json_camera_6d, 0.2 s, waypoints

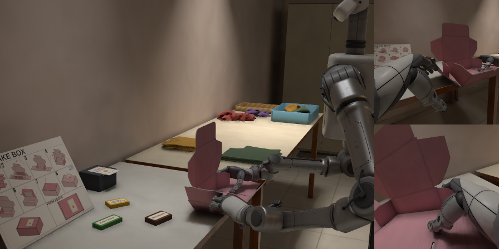R 152 257 1895, -61 56 -56, -79 -42 44, 77, tips 12 8 134, 24 102 135, 7 101 135, -12 97 131. L 148 307 1542, -7 50 86, 74 61 -29, 95, tips 10 5 133, 24 -106 135, 6 -108 135, -11 -108 131. Base. Camera 1429, 2 -98 -19
{"right": {"position": [0.152, 0.257, 1.895], "rotation": [-0.009, -0.712, -0.702, -0.792, -0.424, 0.440], "gripper": 0.077, "thumb": [0.012, 0.008, 0.134], "index": [0.024, 0.102, 0.135], "middle": [0.007, 0.101, 0.135], "ring": [-0.012, 0.097, 0.131]}, "left": {"position": [0.148, 0.307, 1.542], "rotation": [0.672, -0.613, 0.417, 0.737, 0.609, -0.293], "gripper": 0.095, "thumb": [0.010, 0.005, 0.133], "index": [0.024, -0.106, 0.135], "middle": [0.006, -0.108, 0.135], "ring": [-0.011, -0.108, 0.131]}, "base": [0.000, 0.000, 0.000]}

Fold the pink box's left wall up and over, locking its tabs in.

{"right": {"position": [0.150, 0.266, 1.897], "rotation": [0.009, -0.690, -0.724, -0.786, -0.453, 0.421], "gripper": 0.085, "thumb": [0.010, 0.001, 0.134], "index": [0.024, 0.102, 0.136], "middle": [0.007, 0.101, 0.135], "ring": [-0.012, 0.097, 0.131]}, "left": {"position": [0.155, 0.290, 1.551], "rotation": [0.660, -0.674, 0.331, 0.750, 0.566, -0.344], "gripper": 0.098, "thumb": [0.010, 0.006, 0.133], "index": [0.024, -0.109, 0.135], "middle": [0.006, -0.108, 0.135], "ring": [-0.011, -0.109, 0.131]}, "base": [0.000, 0.000, 0.000]}
